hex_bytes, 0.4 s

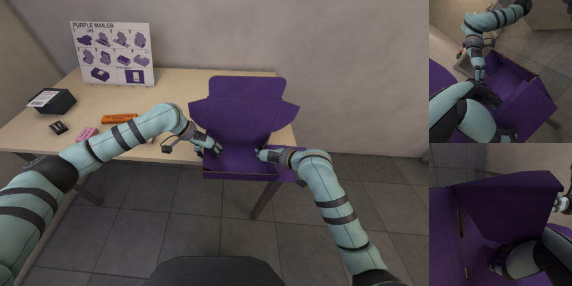R 179 492 361, 9 60 80, -100 4 8, 0, tips 14 35 104, 17 46 105, 5 42 105. L -24 480 327, 8 100 0, -99 8 7, 38, tips 12 -19 104, 17 -69 104, 3 -71 105. Base. Head 0 42. Camera 1329, 0 78 63, 100 0 0

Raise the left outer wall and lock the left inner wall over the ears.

800801805800800800FFF8008008008008008008008008007FA81E7FD800800800B3E800800800800800800800800800800800800800800
